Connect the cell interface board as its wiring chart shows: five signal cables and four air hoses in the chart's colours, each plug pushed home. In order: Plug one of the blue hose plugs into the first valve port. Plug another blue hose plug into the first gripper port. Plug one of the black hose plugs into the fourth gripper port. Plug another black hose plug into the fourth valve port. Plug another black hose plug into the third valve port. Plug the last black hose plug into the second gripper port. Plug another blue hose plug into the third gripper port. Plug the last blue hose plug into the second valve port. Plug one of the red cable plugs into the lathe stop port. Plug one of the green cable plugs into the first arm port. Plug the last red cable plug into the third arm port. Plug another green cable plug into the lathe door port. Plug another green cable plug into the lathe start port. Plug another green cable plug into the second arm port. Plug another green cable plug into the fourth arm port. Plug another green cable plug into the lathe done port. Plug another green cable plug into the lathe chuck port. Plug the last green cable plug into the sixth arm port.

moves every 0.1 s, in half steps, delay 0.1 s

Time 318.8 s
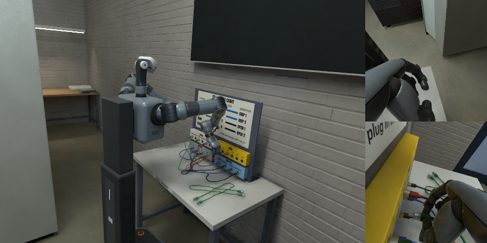C516 R578670628524595518533509406000t516534607i525555609m506545564r486543556e560570575 L456649709492588547568470567008t517471608i525436609m506456575r487459566e410554692

R521500517503502499500
R513496509507502492500
R505496504512504485500
R505492504515504482500
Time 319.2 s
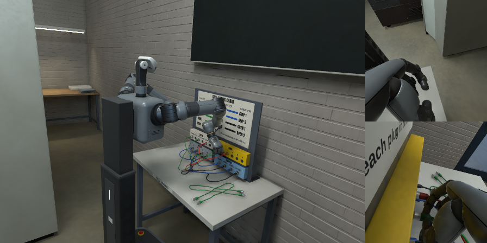C516 R582670631528594520531511406000t517534607i525556609m506545564r486543556e559572577 L456649709492588547568470567008t517471608i525436609m506456575r487459566e410554692

R504488506515504482500
R502488505511504487500
R502492505t504520489i498480486
hold
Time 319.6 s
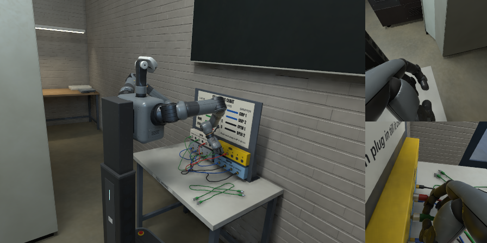C516 R582669631537589527530516406000t516534608i525556609m506545564r486543556e559570576 L456649709492588547568470567008t517471608i525436609m506456575r487459566e410554692

hold
hold
R505496508
R508494512
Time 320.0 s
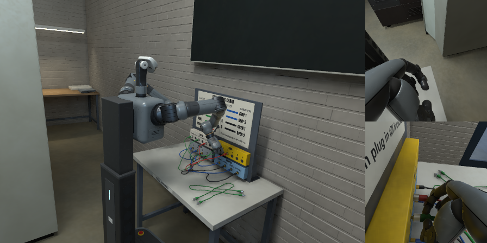C516 R583669631537589526530516406000t515535608i525556610m506545564r486543556e559570576 L456649709492588548568470567008t517471608i525436609m506456575r487459566e410554692

R509494514
R512496518
R512498520
R510498519
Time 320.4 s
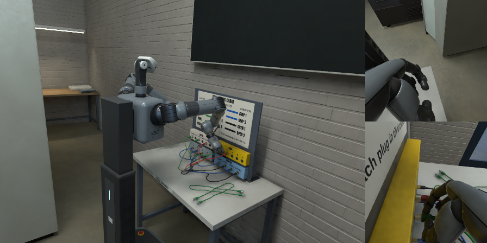C516 R584669632538589526529515406000t513536607i525556610m506545564r486543556e559571577 L456649709492588548568470567008t517471608i525436609m506456575r487459566e410554692

hold
hold
R503496510 L500502504
R500498506
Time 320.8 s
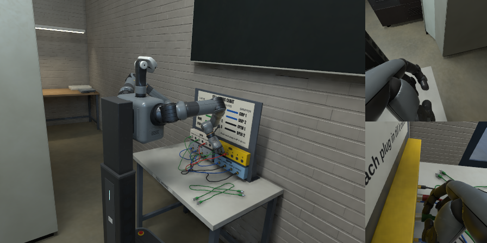C516 R584669633538589526529515406000t513536607i525556610m506545564r486543556e559571578 L456649709492588548568470567008t517471608i525437609m506456575r487459566e410554692

R497498503
R496498500
R494498500
L500500500
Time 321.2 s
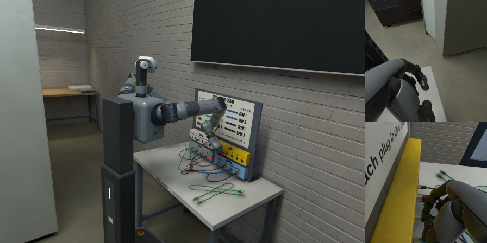C516 R584669632538589527530516406000t513536607i525556610m506545564r486543556e559571577 L456649709492588547568470567008t517471608i525437609m506456575r487459566e410554692

R496498500
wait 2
Rt506513493i499485489m500500502r500499503
Rt505502498i500497496m500499507r500499505
Rt504494500i501506498m500500508r500498508
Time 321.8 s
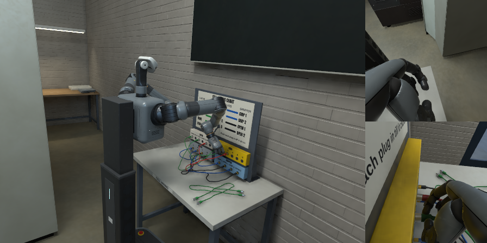C516 R584669632538589527530516406000t513536607i525556610m506545565r487542558e559571577 L456649709492588547568470567008t517471608i525436609m506456575r487459566e410554692

R496498500t504493500i501508498m500500506r500499506
Rt503493501i501507500m500500505r500499506
Rt500497501i500503501
hold
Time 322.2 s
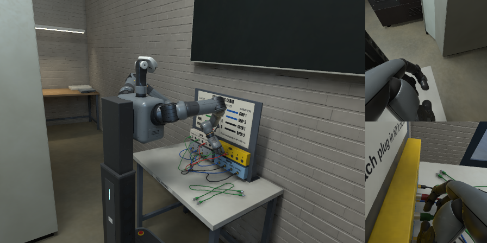C516 R583669633538589527530516406009t518529608i525564609m506544574r487541566e559570577 L456649709492588547568470567008t517471608i525436609m506456575r487459566e410554692

hold
hold
hold
R500498500
R501494498
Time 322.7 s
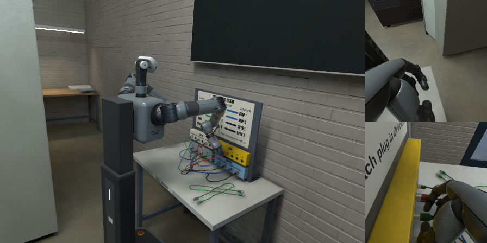C516 R583669633538589527530516406008t517529608i525564609m506544575r487541567e559570577 L456649709492588547568470567008t517471608i525436609m506456575r487459566e410554692

R498484495
R491472490
R479458481
R468448471
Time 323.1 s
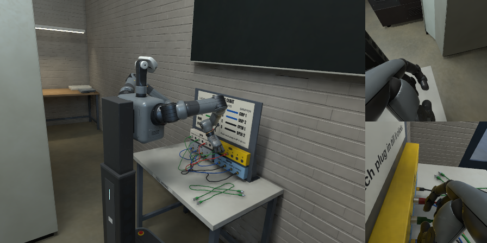C516 R582664631538588527530516406008t517529608i525564609m506544575r487541567e559568575 L457649709492588547568470567008t517471608i525436609m506456575r487459566e410554692

R452448458e500452466
R440452449
R444458451
R457470462
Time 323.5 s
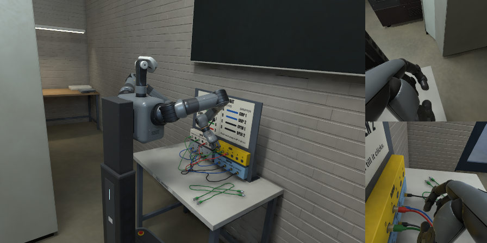C516 R571653622538588528530517406008t517529608i525564609m506544575r487541567e560558567 L456649709492588547568470567008t517471608i525436609m506456575r487459566e410554692

R476484480
hold
hold
L500500500
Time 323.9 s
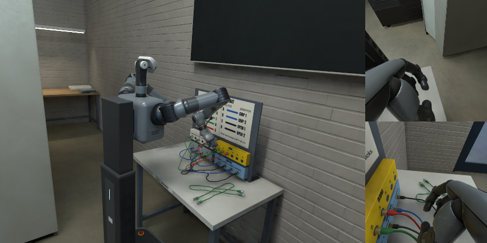C516 R567650618538588528530516406008t517529608i525564609m506544575r487541567e560555563 L456649709492588547568470567008t517471608i525436609m506456575r487459566e410554692

R502500494t500498500i500502500
R507500471497504501500t500497500i500503500
R515502444497510503500
R523504419496514505500
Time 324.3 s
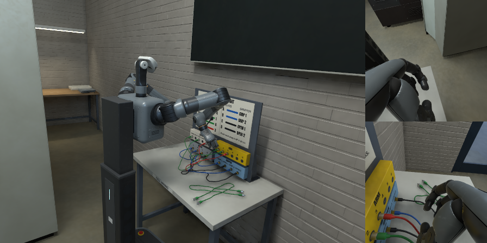C516 R568650614538589525528515405012t517527608i526566609m506544575r487541567e560555561 L456649709492588547568470567008t517471608i525436609m506456575r487459566e410554692

R527504401493516506500
R532508394493518508500
R535514398493518508500
R542522403493520508500e492506431
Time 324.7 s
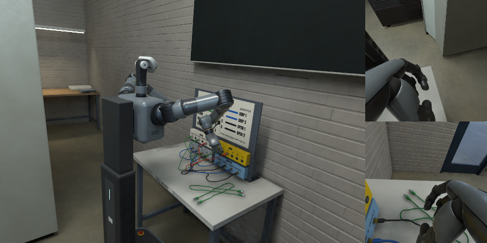C516 R574652592536592517515513402013t517526608i526567609m506544575r487541567e561555544 L456649709492588547568470567008t517471608i525437609m506456575r487459566e410554692

R550530410493520506500e493516441
R556540416493518506500e495526447
R559548420493518508500
R563552426495518507500
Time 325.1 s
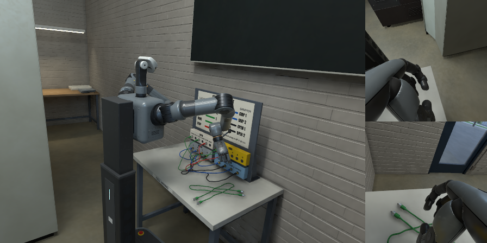C516 R584660572532594508500508400013t517526608i526567609m506544575r487541567e559559530 L456649709492588547568470567008t517471608i525437609m506456575r487459566e410554692

R564556433495516507500
R557562441495514507500
R547570451496512505500e512540509
R529576468499508502500e515546523
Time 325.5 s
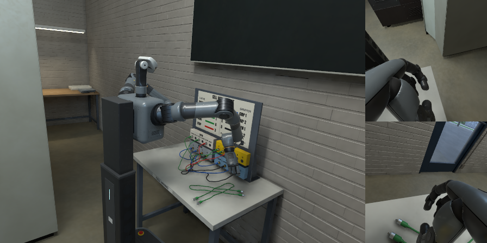C516 R597673558527596501488504401013t517526608i526567609m506544575r487541567e560564528 L456649709492588547568470567008t517471608i525436609m506456575r487459566e410554692

R513580483500504500500e515544534
R503568497e512540530
R498552499
R497528501
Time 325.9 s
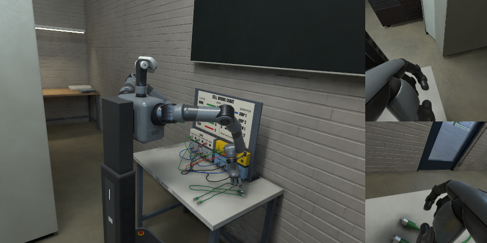C516 R600689554527596499485503401013t517526608i526567609m506544575r487541567e563574534 L456649709492588547568470567008t517471608i525436609m506456575r487459566e410554692

hold
hold
R500498500
hold
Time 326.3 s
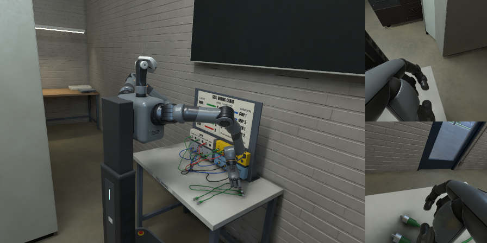C516 R600691555527596500486504401013t517526608i526567609m506544575r487541567e564577536 L456649709492588547568470567008t517471608i525436609m506456575r487459566e410554692

hold
hold
R502498501
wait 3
R510524495513500499500
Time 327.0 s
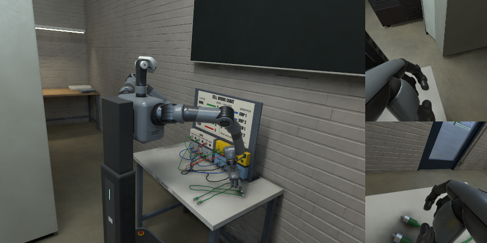C516 R600691555527596500486504401013t517526608i526567609m506544575r487541567e564577536 L456649709492588547568470567008t517471608i525436609m506456575r487459566e410554692

R520546488525500497500
R518548488522500498500
R512542492515500499500
R505536498507500498500
